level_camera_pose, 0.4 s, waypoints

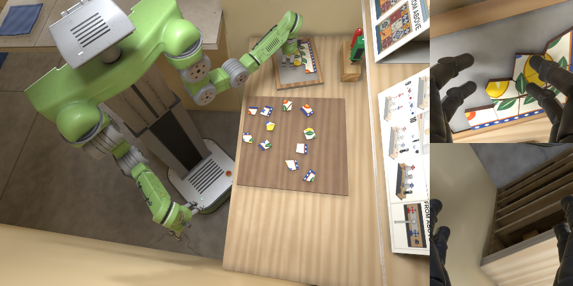R -310 1078 123, 0 100 0, 61 0 80, 126, tips 18 -74 147, 18 74 147, -18 74 147, -18 -74 147. L 172 1114 911, 4 99 11, 21 -12 97, 60, tips 18 38 147, 18 -38 147, -18 -38 147, -18 39 147. Base. Camera 2050, -17 91 39, 98 18 0
R422769281500600500561500580126t500500500i500500500m500500500r500500500 L543779478504599511521488597060t500500500i500500500m500500500r500500500 B500500500

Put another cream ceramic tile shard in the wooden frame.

R422770281500600500561500580126 L545779441503600508491493599057t500499500i500502500m500502500r500498500
